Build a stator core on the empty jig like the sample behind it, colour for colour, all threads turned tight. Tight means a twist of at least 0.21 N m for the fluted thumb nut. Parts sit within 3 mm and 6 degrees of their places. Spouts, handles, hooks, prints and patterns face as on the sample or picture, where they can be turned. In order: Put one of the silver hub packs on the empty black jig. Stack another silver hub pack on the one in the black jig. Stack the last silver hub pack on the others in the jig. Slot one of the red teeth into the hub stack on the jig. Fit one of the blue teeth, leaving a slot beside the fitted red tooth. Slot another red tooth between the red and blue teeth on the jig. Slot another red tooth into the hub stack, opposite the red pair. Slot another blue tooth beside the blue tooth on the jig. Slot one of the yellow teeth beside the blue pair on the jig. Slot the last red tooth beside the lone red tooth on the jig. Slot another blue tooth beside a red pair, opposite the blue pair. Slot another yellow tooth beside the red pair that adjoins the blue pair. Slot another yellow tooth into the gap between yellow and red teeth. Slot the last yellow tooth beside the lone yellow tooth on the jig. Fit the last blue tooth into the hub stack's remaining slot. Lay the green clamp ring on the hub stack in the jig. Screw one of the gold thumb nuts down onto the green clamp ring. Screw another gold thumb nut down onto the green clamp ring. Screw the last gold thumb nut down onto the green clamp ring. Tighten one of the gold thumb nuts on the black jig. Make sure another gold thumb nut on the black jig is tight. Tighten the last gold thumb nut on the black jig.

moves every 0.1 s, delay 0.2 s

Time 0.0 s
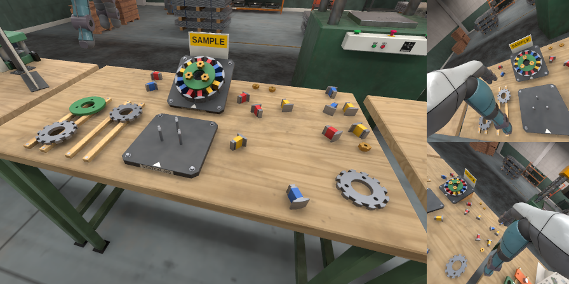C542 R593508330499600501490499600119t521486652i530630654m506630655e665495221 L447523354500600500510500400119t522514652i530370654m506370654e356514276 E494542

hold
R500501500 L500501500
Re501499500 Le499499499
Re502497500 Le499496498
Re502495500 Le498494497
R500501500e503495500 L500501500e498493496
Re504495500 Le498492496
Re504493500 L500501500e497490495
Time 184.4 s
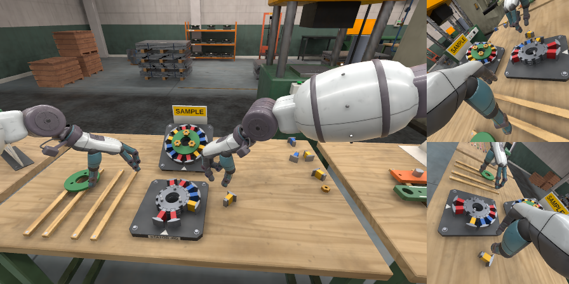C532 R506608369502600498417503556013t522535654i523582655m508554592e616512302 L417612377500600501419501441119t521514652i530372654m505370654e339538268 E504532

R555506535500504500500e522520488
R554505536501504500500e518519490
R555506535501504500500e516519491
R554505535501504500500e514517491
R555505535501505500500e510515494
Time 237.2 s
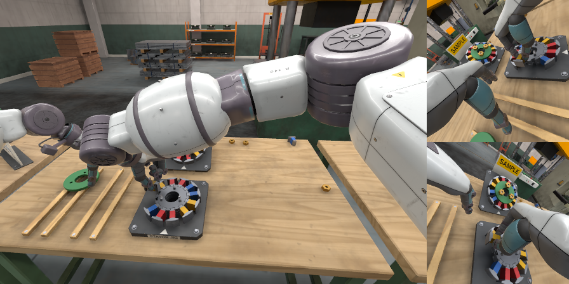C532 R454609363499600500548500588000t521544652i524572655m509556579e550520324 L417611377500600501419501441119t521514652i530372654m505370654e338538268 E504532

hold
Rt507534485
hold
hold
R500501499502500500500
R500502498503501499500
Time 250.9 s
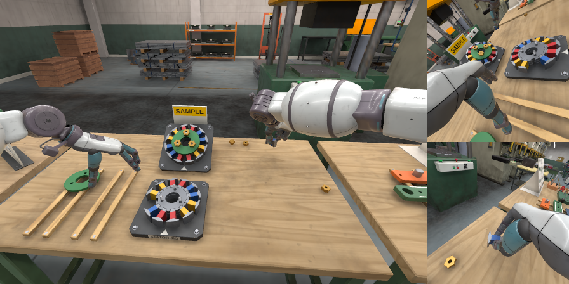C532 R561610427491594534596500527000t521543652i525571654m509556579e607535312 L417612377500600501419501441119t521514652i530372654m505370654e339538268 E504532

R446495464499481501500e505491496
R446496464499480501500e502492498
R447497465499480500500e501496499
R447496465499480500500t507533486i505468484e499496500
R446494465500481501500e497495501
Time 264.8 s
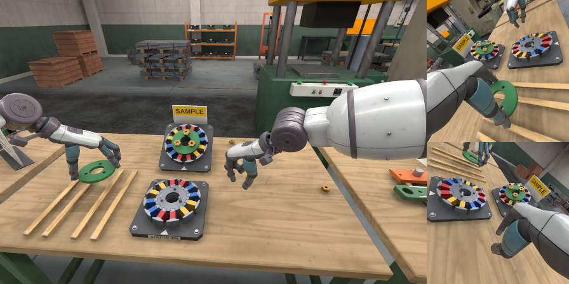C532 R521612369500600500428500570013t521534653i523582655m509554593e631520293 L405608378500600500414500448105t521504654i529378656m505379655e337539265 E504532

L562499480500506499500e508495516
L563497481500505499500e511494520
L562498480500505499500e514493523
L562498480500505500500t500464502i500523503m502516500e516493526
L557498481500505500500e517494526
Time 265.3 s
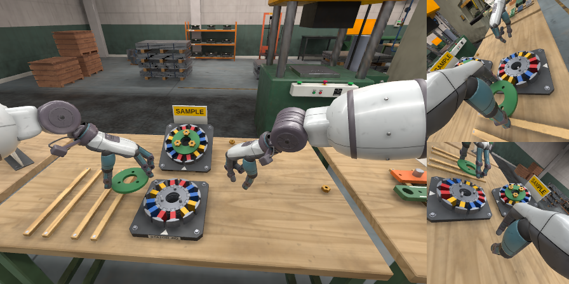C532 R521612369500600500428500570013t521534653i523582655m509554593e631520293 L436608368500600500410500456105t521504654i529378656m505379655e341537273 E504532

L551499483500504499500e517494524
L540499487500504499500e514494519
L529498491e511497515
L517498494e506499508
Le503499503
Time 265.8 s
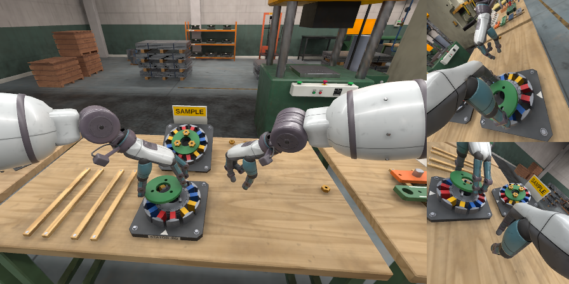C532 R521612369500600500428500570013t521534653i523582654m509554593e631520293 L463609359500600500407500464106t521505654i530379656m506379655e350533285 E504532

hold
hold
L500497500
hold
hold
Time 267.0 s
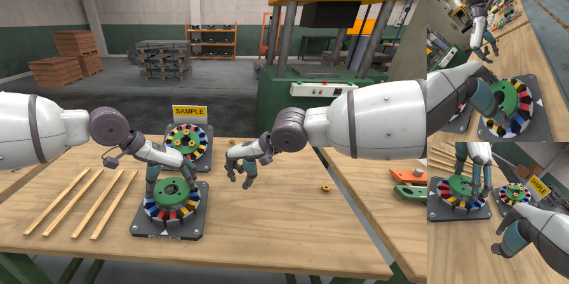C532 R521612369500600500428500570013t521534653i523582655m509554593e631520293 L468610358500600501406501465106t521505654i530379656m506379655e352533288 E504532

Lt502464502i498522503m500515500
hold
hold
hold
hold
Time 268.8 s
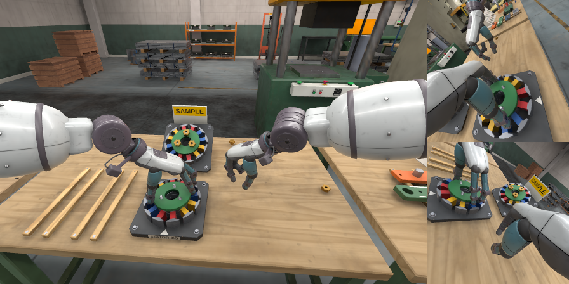C532 R521612369500600500428500570013t521534653i523582655m509554593e631520293 L468615358500600501406501465106t522505654i529379656m506380655e352536288 E504532

R496494518501529500500e493513510 L500498499e501495501
R496494523502535500500e485508515 L500493499i500499500m500499500
R496493528502536500500e477500519 L499485501t500501500i500499500m500499500
R497497536502533500500e471502523 L490478503500499500500t500504499i500498499m500494500
R499500545502529499500e468503524 L480473508500497500500t500505499i500496499m500492500
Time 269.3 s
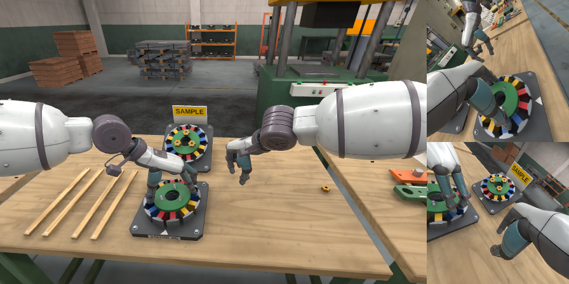C532 R520610377499600500460499592021t521529653i522587655m509554593e627523297 L468614358500600501406501465109t522507654i530377656m505378655e352534289 E504532

R501505549502522499500e466505524 L464480514500495500500t500505499i500494498
R502507550502515499500e469507521 L451492518499493500500i500493498
R502508550501511499500e471509519 L444500520499492500500t500502499i500495498
R503508550501510499500e470510519 L444505520500491500500
R503508550501510499500e469511517 L445510520500491500500
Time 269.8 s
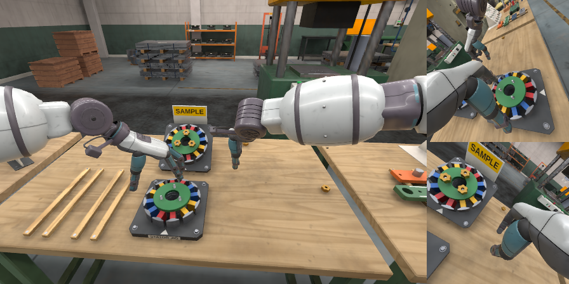C532 R519610398499600502504498600021t521529653i522588655m509554593e612524308 L455604363500600501409501459119t522513652i530374655m505371655e346533281 E504532

R504510549502510499500e468514517 L446514519500492501500
R503508550502510500500e466515517 L449514519500492501500
R503508550502509500500e464515516 L455515517500493501500
R503510549501509499500e460519516 L465513513500495500500
R503506550502509499500e457519515 L478505510500497500500
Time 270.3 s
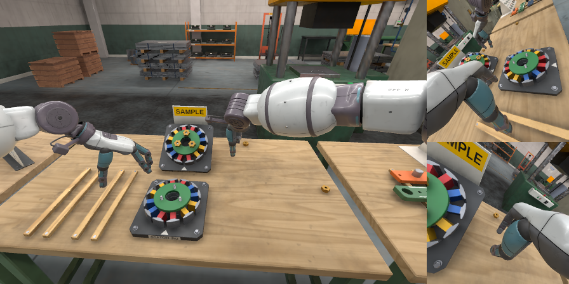C532 R521614423500600503521497598021t521529653i522588655m509554593e596531317 L428609373500600501416501446119t522513652i530376655m505370655e340537271 E504532

R504509549501510499500e451523514 L490504503
R503508547502509500500e449521512
R502506538502507500500 L500500500
R502504527502505499500
R501502515
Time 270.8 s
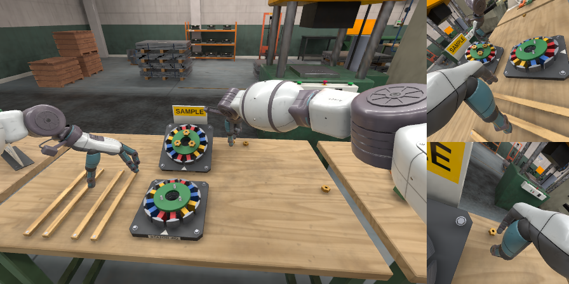C532 R522618447500600503537497593021t521529653i522588655m509554593e573541325 L417613377500600500418500442119t522513652i529376655m505370655e339539268 E504532

R501501506501501499500
hold
hold
hold
hold
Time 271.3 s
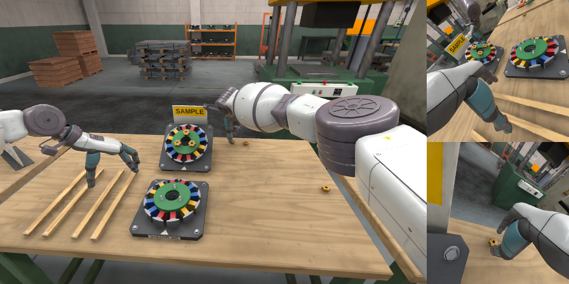C532 R523619455501600504541496591021t521529653i522588655m509554593e562546326 L417612377500600500418500442119t522513652i529376655m505370655e339539269 E504532

hold
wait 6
R500504499500498500500
R499509499500496501500
R500514500500496501500
R500515500
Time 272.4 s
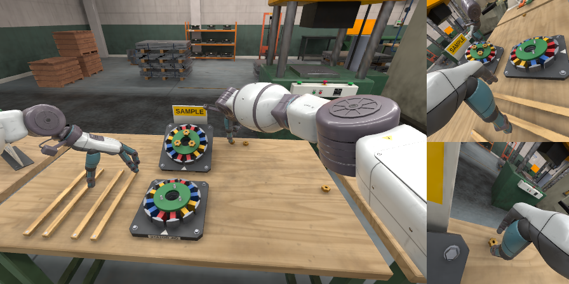C532 R523620455502600504540496591021t521529653i522588655m509554593e563546326 L417612377500600500418500442119t522513652i529376655m505370655e339539269 E504532

R500511500500499500500
hold
hold
hold
hold
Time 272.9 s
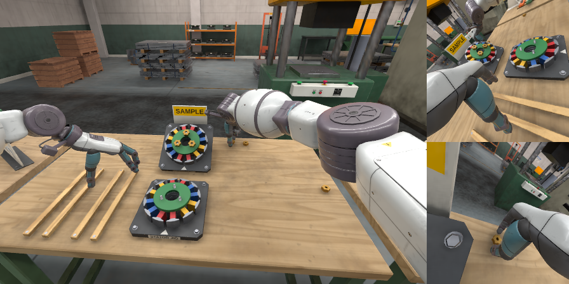C532 R523625455501600504537496593021t521529653i522588655m509554593e564549326 L417612377500600500418500442119t522513652i529376655m505370655e339539269 E504532

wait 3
Rt501499500
Rt501502500
Rt500506500i500496500
hold
Rt500505500i500496500
Rt500504500i500496500
Rt500504500i500496500
Rt500505500i500496500
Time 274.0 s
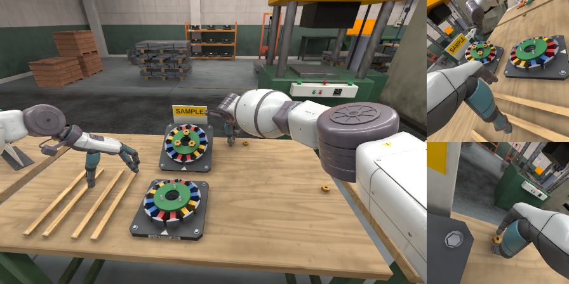C532 R523625455501600504537496593014t521534653i523584655m509554593e564549326 L417612377500600500418500442119t522513652i529376655m505370655e339539269 E504532

Rt500502500i501495500
Rt501510497i502490497m500500499
Rt503524492i504478492m500500496
Rt504536485i506467486
Rt504536485m500500496
Ri506467486m500500496
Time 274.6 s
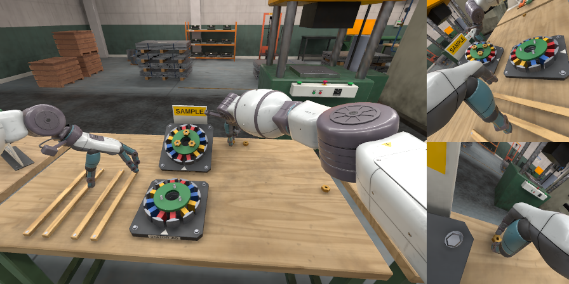C532 R523625455501600504537496593008t522537653i524579654m509554591e564549326 L417612377500600500418500442119t522513652i529376655m505370655e339539269 E504532

Rm500500496
Rt504534486m500500496
hold
Ri504466485m500500496
R501495500
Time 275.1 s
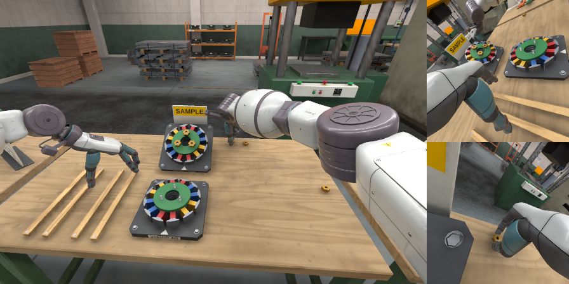C532 R523625455501600504537496593007t521539653i526579654m509554585e564549326 L417612377500600500418500442119t522513652i529376655m505370655e339539269 E504532

R501487500t506534486m500500497
R501477497i506466486m500501497
R501470492500498500500e517477498
R500475477500494500500e536472494
R498484460500490500500e552471489
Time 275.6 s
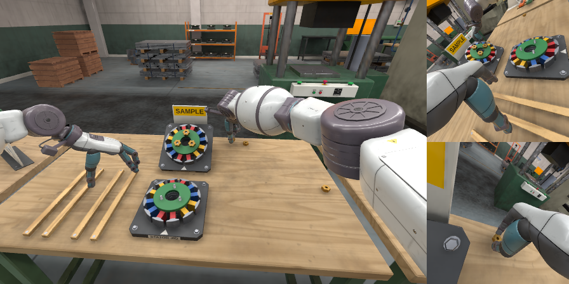C532 R523621454501600504536496593007t522539653i524579654m509555580e566546326 L417612377500600500418500442119t522513652i529376655m505370655e339539268 E504532

R498493447500488500500e560475484
R497493440499486501500e559478481
R496493436498485501500e556480478
R495493434498485501500e551482477
R495495433498484500500e547486477
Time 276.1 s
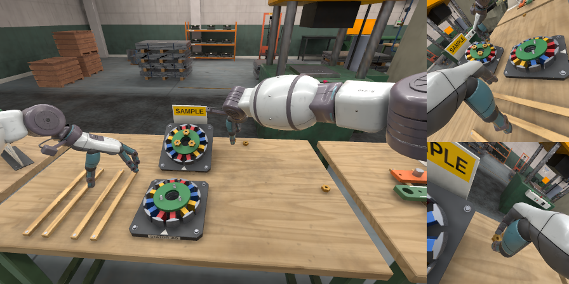C532 R522612434501600506521494598007t522539653i525579654m509556578e590533319 L417612377500600500418500442119t522513652i529376655m505370655e339539268 E504532

R495494434499484501500e543489476
R494493435499484501500e539490476
R491494435498483501500e534491477
R481492440498479500500e523492483
R467492448498474500500e511494491
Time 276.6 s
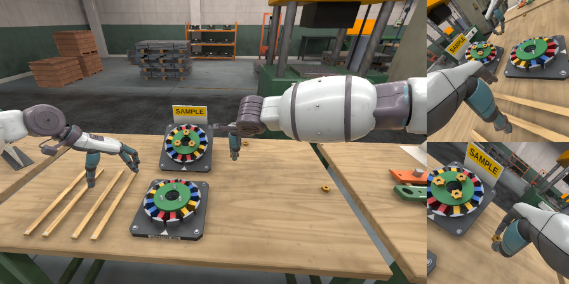C532 R519609401499600506494494600007t522539653i525579654m509556578e614526307 L417613377500600500418500442119t522513652i529376655m505370655e339539269 E504532

R453490459498470500500e496493501
R444491471499469500500e482491510
R438493478499468500500e473493516
R436494481499467501500e467495519
R437498482499468501500t507534486e465500520
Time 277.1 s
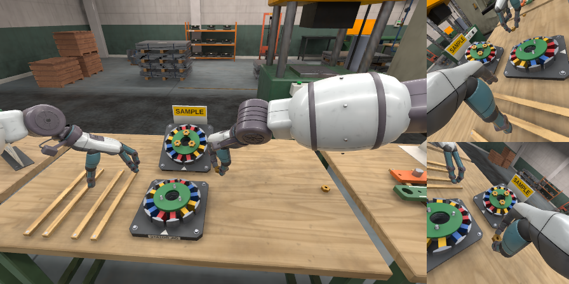C532 R502605377498600505451495587007t521539653i525579655m509556578e617521304 L417612377500600500418500442119t522513652i529376655m505370655e339539269 E504532

R440500483499470501500
R450506485499475501500
R468511491500483501500
R485512497500492501500
hold
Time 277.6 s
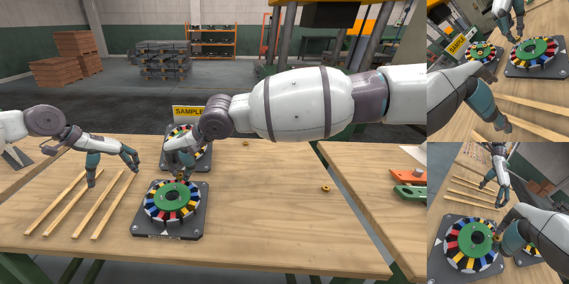C532 R472604368497600502414496551007t522539653i525579655m509556578e600522314 L417613377500600500418500442119t522513652i529376655m505370655e339539269 E504532

R499502500
R500500499500500501500
hold
R500500500
hold
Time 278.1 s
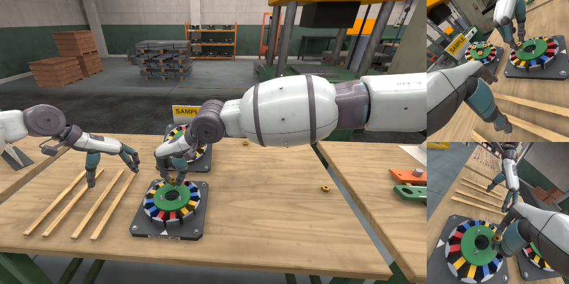C532 R468607367495600502411495545007t522539653i525579655m509556578e598526316 L417612377500600500418500442119t522513652i529376655m505370655e339539269 E504532

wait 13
Rt507534486
hold
hold
hold
hold
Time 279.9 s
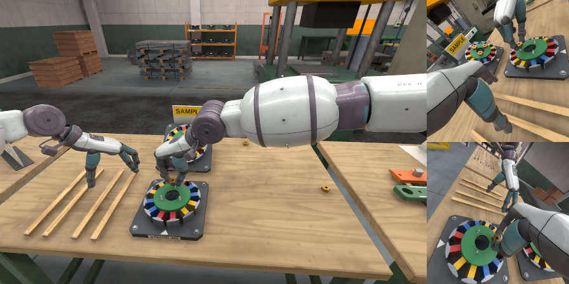C532 R468607367495600502411495544007t524539653i525579654m509556578e598526316 L417612377500600500418500442119t522513652i529376655m505370655e339539269 E504532

hold
hold
hold
Rt503534486
hold
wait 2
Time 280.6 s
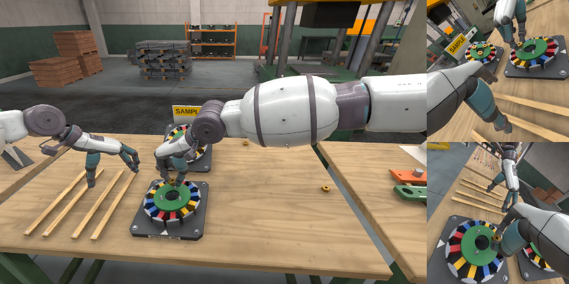C532 R468607367495600502411495545007t525539653i525579654m509556578e598526316 L417612377500600500418500442119t522513652i529376655m505370655e339539269 E504532

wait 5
Rt502534486i505466485
hold
R501501500
R502503500e500499500
R502505500e500499500
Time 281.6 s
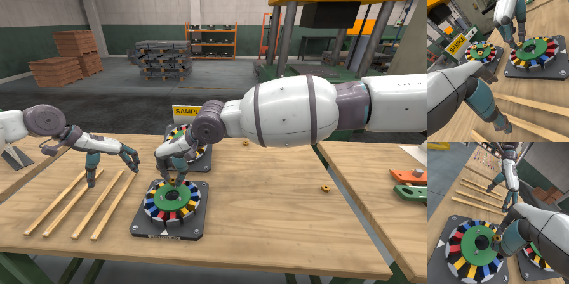C532 R468607367495600502411495545007t525539653i523579654m509556578e598526316 L417612377500600500418500442119t522513652i529376655m505370655e339539269 E504532

R501505500
R500505500500504500500
R500504500500510500500
R500503499500518500500e499500501
R500502499500525500500t501534487e500510502 Le501500500
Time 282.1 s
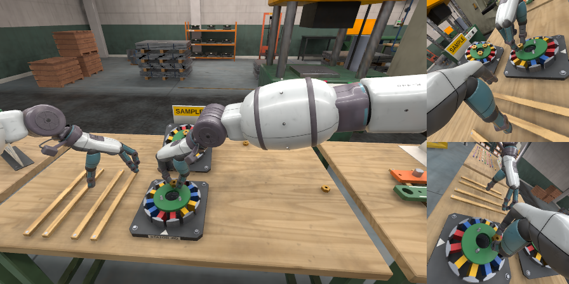C532 R469610367495600502412495548007t525539653i523579654m509556578e598526315 L417613377500600500418500442119t522513652i529376655m505370655e339539268 E504532

R500501499500528500500
R500500500501529500500
R500500500501525499500
R500500500501519499500e491501504
R500498500501510500500
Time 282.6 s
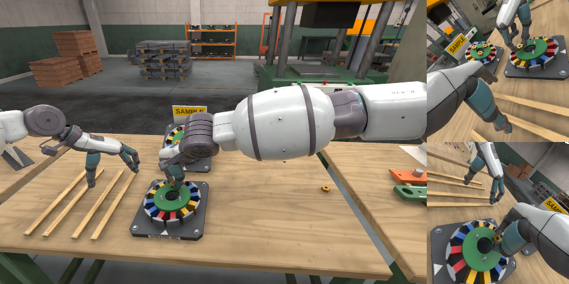C532 R469610367496600504441495581007t522539653i523579654m509556578e597529317 L417613377500600500418500442119t522513652i529376655m505370655e339539269 E504532

R501495500500504500500
R501494501500501500500
hold
hold
hold
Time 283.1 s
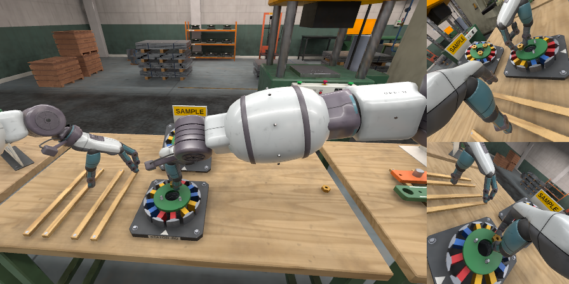C532 R469610366497600504452495588008t522539653i523579654m509556578e594529317 L417613377500600500418500442119t522513652i529376655m505370655e339539268 E504532

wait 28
R501497500t502518494i503482494
R501499500t500499500i500499500
R501500500i500501500
hold
Rt500500499i500500499
R501500500500497500500t500499500i500500499
R502500497500484500500t500495500i499504500m500500501e508496496
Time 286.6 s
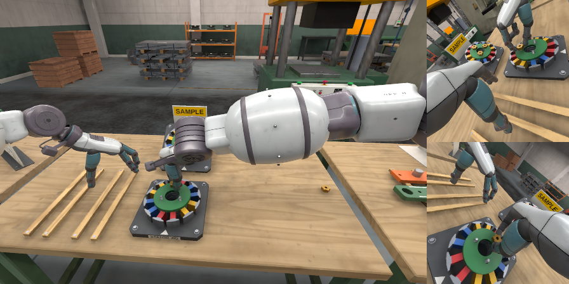C532 R469610367497600504452495588011t522537653i523581655m509556578e594530318 L417613377500600500418500442119t522513652i529376655m505370655e339539269 E504532

R503500494499471500500t500490500i499508500m500499507e514490493
R504500492499466500500t500493500i499509500m500498509e512482492 Le500502500
R503500492499469500500i499506500m500498509e508485494 Le500502500
R502500493500471500500m500500507e506495497 Le500501501
R502502494499472500500t499500500m500501505e508511499
